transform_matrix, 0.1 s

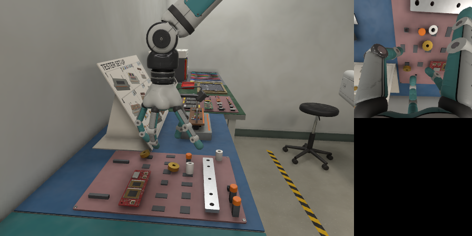R 609 225 76, 0 0 -100, 55 84 0, 68, tips 0 -47 147, 111 -37 131, 23 32 147, -24 32 147, -113 -37 129. Camera 358 720 322, 37 -87 -32, -92 -40 2
matrix: -0.838 0.546 0.005 0.609 0.546 0.838 0.001 0.225 -0.003 0.004 -1.000 0.076; gripper: 0.068; thumb: 0.000 -0.047 0.147; index: 0.111 -0.037 0.131; middle: 0.023 0.032 0.147; ring: -0.024 0.032 0.147; little: -0.113 -0.037 0.129

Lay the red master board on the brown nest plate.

matrix: -0.700 0.714 0.004 0.609 0.714 0.700 -0.001 0.265 -0.003 0.002 -1.000 0.075; gripper: 0.058; thumb: 0.000 -0.036 0.147; index: 0.113 -0.037 0.129; middle: 0.022 0.029 0.147; ring: -0.022 0.030 0.147
